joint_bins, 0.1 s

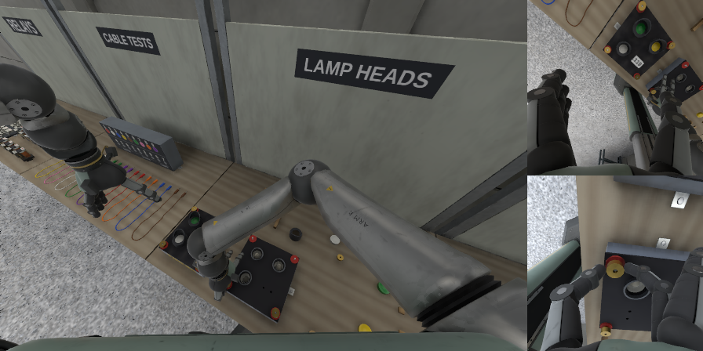R joints 79 -17 -118 93 -66 -12 -144, 290 132 83, 0 0 -100, 96 -27 0, 26, tips 0 -23 145, 23 100 131, 0 20 147, -23 102 129. L joints 149 63 -142 121 -81 22 -122, 425 381 390, -1 0 -100, 17 -98 0, 126, tips 0 76 145, 23 -74 147, 0 -74 147, -23 -74 147. Torso joints 924. Base. Camera 135 3 801, 69 -1 -73, -1 -100 0

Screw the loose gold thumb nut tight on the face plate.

126 131 131 129 127 125 144 17 128 130 128 128 128 128 128 129 128 128 128 128 128 128 128 128 128 128 128 255 128 128 128 128 128 128 128 128 128 128 128 128 128 128 128 128
